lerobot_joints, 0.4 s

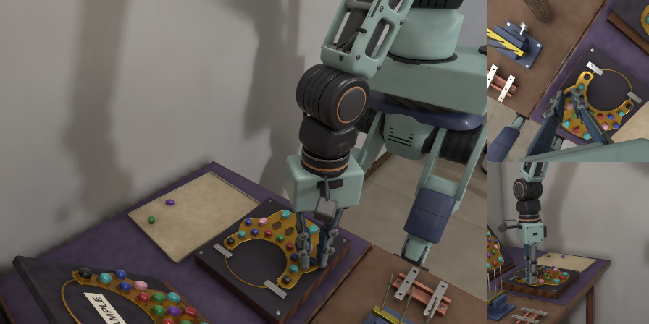R joints -20 49 -16 109 29 26 -68, 487 52 56, 0 0 -100, 76 -64 0, 18. Torso joints 352. Base. Camera 843 246 494, -60 -59 -54, -69 72 -3
{"j1.pos": -19.7, "j2.pos": 49.3, "j3.pos": -16.4, "j4.pos": 108.6, "j5.pos": 29.1, "j6.pos": 26.4, "j7.pos": -67.5, "grip.pos": 13, "t1.pos": 351.9, "forward.pos": 0.0, "left.pos": 0.0, "turn_left.pos": 0.0}

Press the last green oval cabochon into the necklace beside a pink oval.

{"j1.pos": -20.0, "j2.pos": 48.3, "j3.pos": -16.8, "j4.pos": 109.0, "j5.pos": 28.6, "j6.pos": 27.1, "j7.pos": -67.2, "grip.pos": 13, "t1.pos": 351.9, "forward.pos": -0.1, "left.pos": 0.2, "turn_left.pos": 0.0}
